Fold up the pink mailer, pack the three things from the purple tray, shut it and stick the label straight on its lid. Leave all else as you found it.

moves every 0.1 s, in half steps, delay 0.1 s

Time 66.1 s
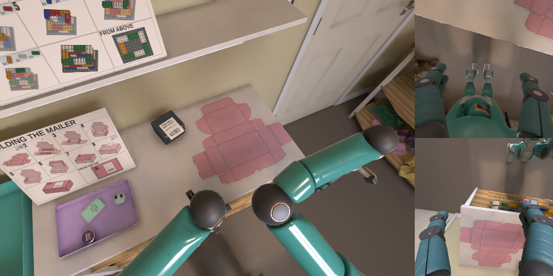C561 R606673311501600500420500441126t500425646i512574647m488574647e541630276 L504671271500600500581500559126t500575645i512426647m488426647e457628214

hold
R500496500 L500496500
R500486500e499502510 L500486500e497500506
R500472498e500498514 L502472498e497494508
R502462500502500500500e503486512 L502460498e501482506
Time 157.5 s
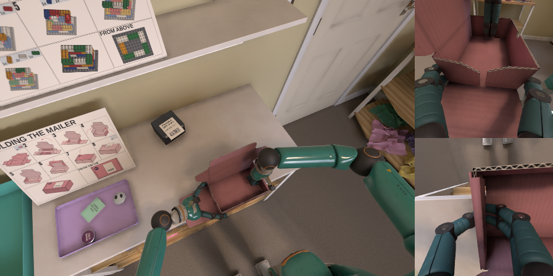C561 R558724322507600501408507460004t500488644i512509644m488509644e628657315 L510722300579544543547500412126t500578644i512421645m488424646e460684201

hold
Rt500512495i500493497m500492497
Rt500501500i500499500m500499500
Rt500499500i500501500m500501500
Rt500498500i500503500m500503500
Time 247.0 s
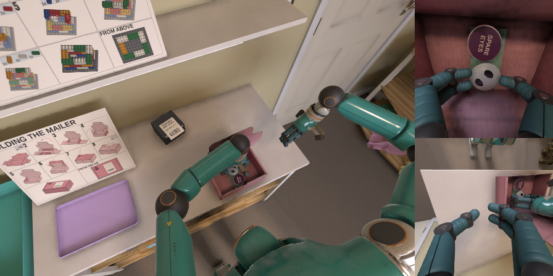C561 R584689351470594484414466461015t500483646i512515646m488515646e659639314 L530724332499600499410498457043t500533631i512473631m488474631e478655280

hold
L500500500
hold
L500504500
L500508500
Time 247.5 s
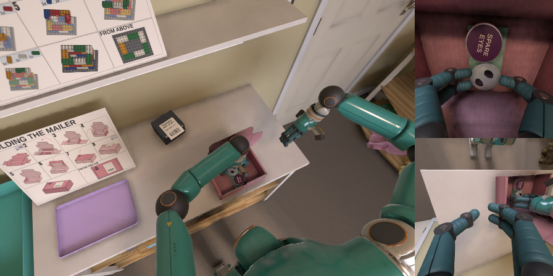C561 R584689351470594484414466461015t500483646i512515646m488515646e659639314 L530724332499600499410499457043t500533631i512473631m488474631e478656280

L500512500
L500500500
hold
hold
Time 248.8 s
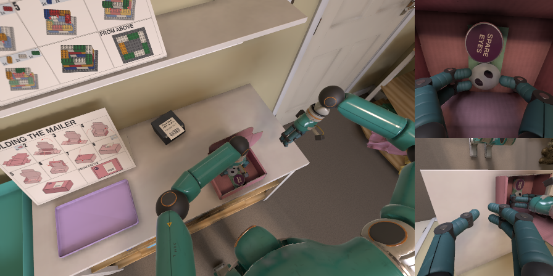C561 R584689351470594484414466461015t500483646i512515646m488515646e659639314 L529725332499600499410499457044t500534631i512473631m488473630e479656280

Lt500507509i500492507m500492507
Lt500503505
Lt500501500i500494506m500494506
Lt500501498m500497503
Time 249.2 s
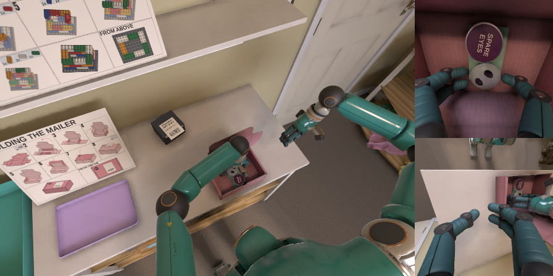C561 R584689351470594484414466461015t500483646i512515646m488515646e659639314 L530725332499600500410499457057t500539639i512465636m488465636e479656280

Lt500502497
Lt500502497
Lt500500496
Lt500499500
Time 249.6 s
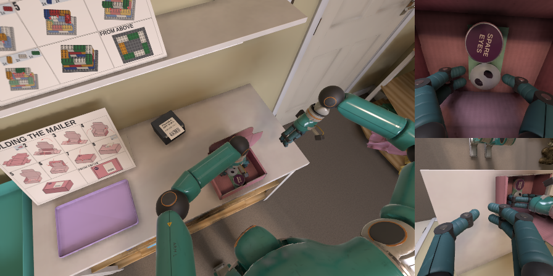C561 R584689351470594484414466461015t500483646i512515646m488515646e659639314 L529725332499600499410498457061t500540637i512462638m488462639e479656280

Lt500501504i500497504m500497504
L500494500t500509510i500493507m500493507
L501490498t500513509i500485508m500483508
L500488497t500512505i500485505m500482505
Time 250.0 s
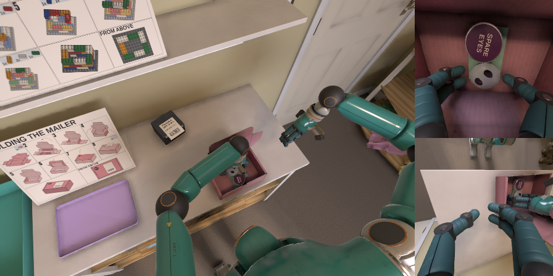C561 R584689351470594484414466461015t500483646i512515646m488515646e659639314 L529724332499600500410499457066t500543640i512459642m488460642e478656280

L498488493t500507502i500487503m500483503
L499486492505500504500i500497500m500494500
L501488487512500508500m500502499
L504492483522500511500i500503499m500505499
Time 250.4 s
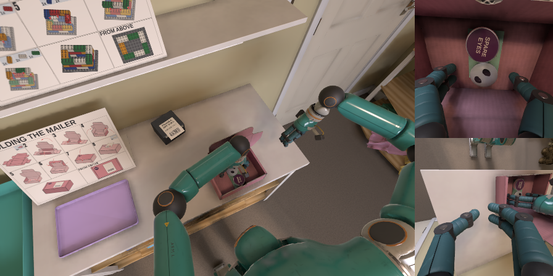C561 R584689351470594484414466461015t500483646i512515646m488515646e659639314 L529721331497600502410498457095t500555646i512444647m488441647e475655279

L509496481529500515500
L510496479531502516500
L509496481529502515500
L505498488521500510500
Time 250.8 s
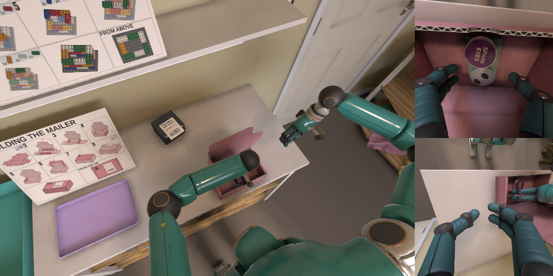C561 R584689351470594484414466461015t500483646i512515646m488515646e659639314 L531720327486596524410498457092t500555646i512446646m488446646e473654279

hold
hold
hold
L498500499 B500499500
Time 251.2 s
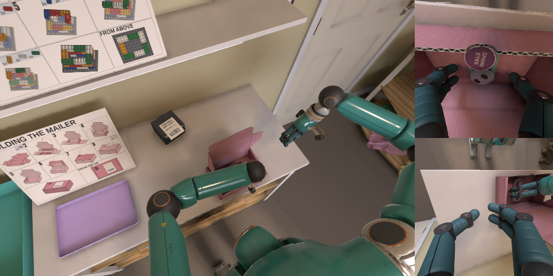C561 R584689351470594484414466461015t500483646i512515646m488515646e659639314 L531720327484594530410498457092t500555646i512446646m488446646e473654279

L495498496 B500497500
L492500493 B501496500
L490500494 B501494500
L485502493 B501492500
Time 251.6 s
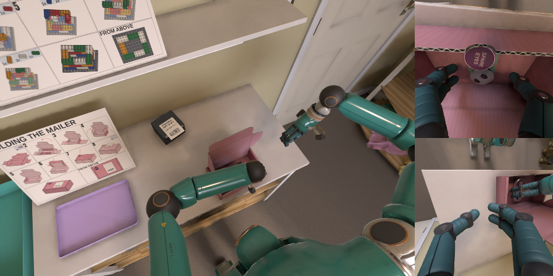C561 R585689351470594484414466461015t500483646i512515646m488515646e661639315 L531719326484594530410498457092t500555646i512446646m488446646e472654279

L484500488 B502490500
L482500487 B502488500
L479502487 B502487500
L476502485 B502486500
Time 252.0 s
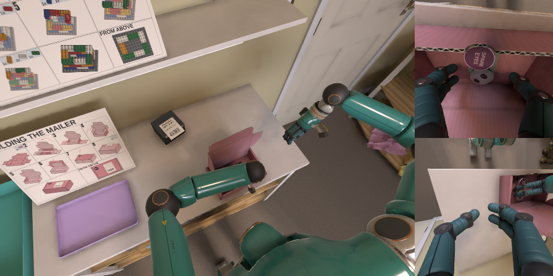C561 R589689354470594484414466461015t500483646i512515646m488515646e665639317 L531720326484594530410498457092t500555646i512446646m488446646e472654280

L475500483 B502486500
L473500485 B502485500
L473500482e472492489 B502485499
L473500482 B502484499
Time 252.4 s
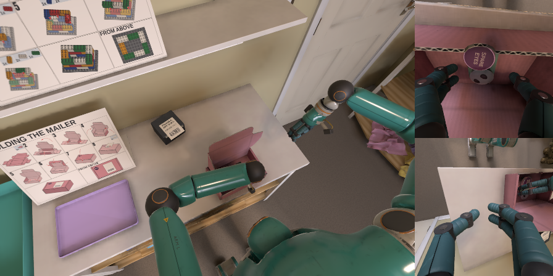C561 R594689357470594484414466461015t500483646i512515646m488515646e669639320 L531720326484594530410498457092t500555646i512446646m488446646e472654281

L475500483 B502484500
L475500483 B502485500
L475500483 B502486500
L475500486 B502487500
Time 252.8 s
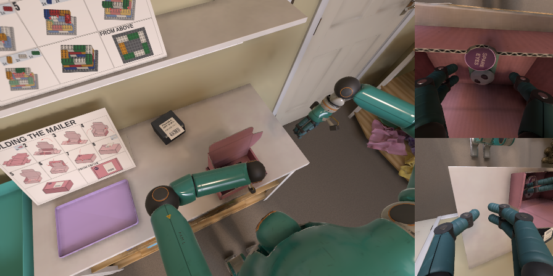C561 R600689361470594484414466461015t500483646i512515646m488515646e675639324 L531720326484594530410498457092t500555646i512446646m488446646e472653282

L479500487 B502488500
L481500489 B502489500
L484500488 B502490500
L487500491 B501492500
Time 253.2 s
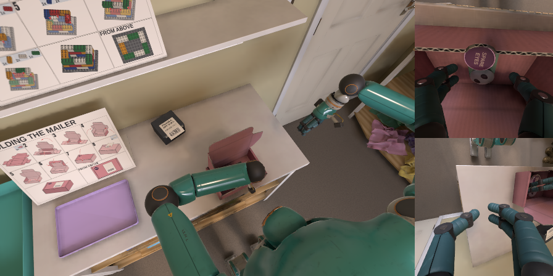C561 R605689364470594484414466461015t500483646i512515646m488515646e680639327 L531719326484594530410498457092t500555646i512446646m488446646e471653282

L490500494 B501494500
L491500495 B501495500
L495500496
hold
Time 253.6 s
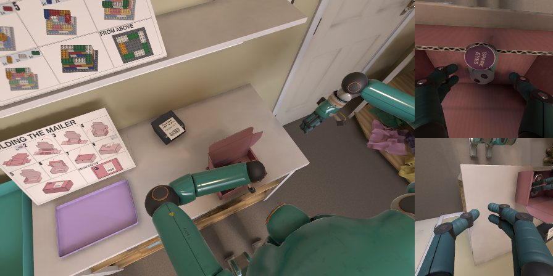C561 R607689365470594484414466461015t500483646i512515646m488515646e682639328 L531719327484594530410498457092t500555646i512446646m488446646e472653282

hold
hold
E487500
E465500
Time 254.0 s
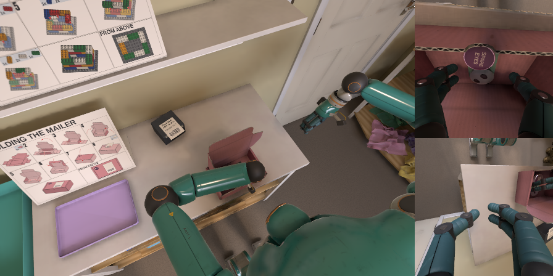C561 R607689365470594484414466461015t500483646i512515646m488515646e682639328 L531719326484594530410498457092t500555646i512446646m488446646e472653282

E446500
E445500
hold
hold
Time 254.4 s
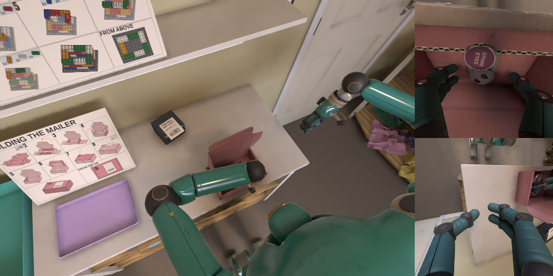C561 R607689366470594484414466461015t500483646i512515646m488515646e682639328 L531719326484594530410498457092t500555646i512446646m488446646e472653282

hold
hold
hold
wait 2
R473492500483508516500t500494500i500506500m500506500 L504510500
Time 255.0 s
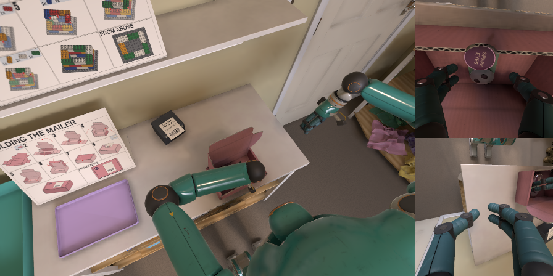C561 R607689366470594484414466461015t500483646i512515646m488515646e682639328 L531719326484594530410498457092t500555646i512446646m488446646e472653282

R446482500468514531500t500486500i500514500m500514500 L507522499
R437482500463516537500t500479500i500522500m500521500 L504526500
R438482498463518537500t500477499i500524500m500523500 L501522503
R440486499461518536500i500517500 L498520499500498500500
